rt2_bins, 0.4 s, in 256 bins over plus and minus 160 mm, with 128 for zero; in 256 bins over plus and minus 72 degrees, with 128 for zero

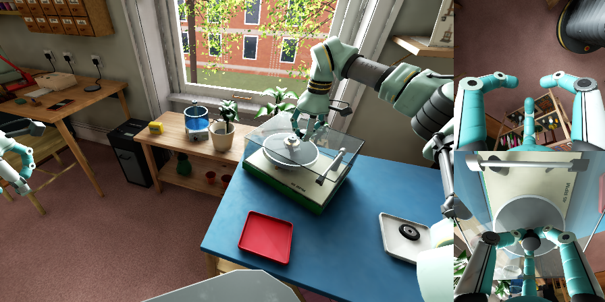R 555 -430 169, 0 1 -100, 0 100 1, 15, tips 0 -13 144, 14 8 145, -14 8 144. L 512 315 209, 0 0 -100, -70 -72 0, 40, tips 0 28 133, 24 -14 133, -24 -14 133. Base. Head -17 38. Camera 109 -26 533, 75 -23 -62, -29 -96 0

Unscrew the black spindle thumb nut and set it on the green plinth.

0 128 128 169 128 128 128 170 128 127 129 127 128 127 128 128 128 128 128 128 128 128 128 183 128 128 128 128 128 128 128 128 128 128 128 128 128 128
